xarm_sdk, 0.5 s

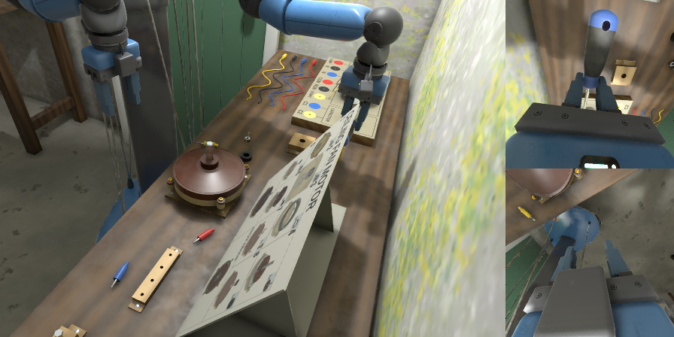R 298 -109 989, 0 0 -100, 50 -87 0, 55. L 439 388 938, -1 -2 -100, -78 -63 2, 26. Base. Camera 997 -141 1395, -68 34 -65, 39 92 8
right.set_servo_cartesian([298.0, -109.5, 989.1, -179.8, 0.1, 29.7])
right.set_gripper_position(498)
left.set_servo_cartesian([439.0, 387.8, 938.3, 179.0, -0.4, -50.8])
left.set_gripper_position(236)
base.move(0.0, 0.0, 0.0)

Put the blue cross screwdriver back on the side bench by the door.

right.set_servo_cartesian([298.0, -109.3, 989.2, -179.8, 0.1, 29.7])
left.set_servo_cartesian([488.8, 431.0, 839.2, 179.6, 0.3, -51.1])
left.set_gripper_position(0)
base.move(0.0, 0.1, 0.0)
